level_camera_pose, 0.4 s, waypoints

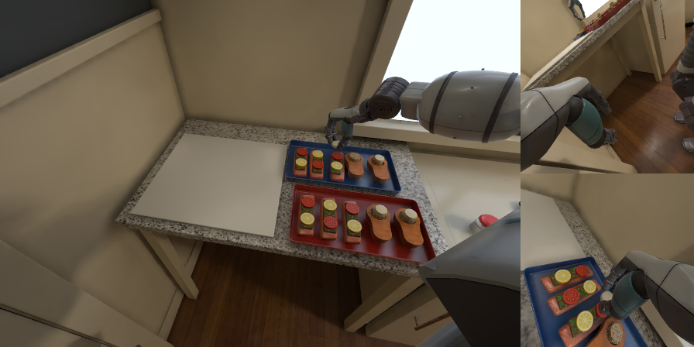R 273 525 667, 0 100 1, -42 -1 91, 24, tips 21 34 154, 30 76 155, 6 80 155. L -319 755 27, 4 100 7, -58 8 -81, 35, tips 22 -30 153, 30 -85 155, 6 -86 154. Base. Head -25 46. Camera 1542, 0 72 69, 100 0 0
R568631417500600501458499591024t500500500i500500500m500500500 L420689257504600507442508419035t500500500i500500500m500500500 B500500500 E500500

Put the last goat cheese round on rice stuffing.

R589631415500600501458500591009t500505499i500498499m500497499 Li501499499
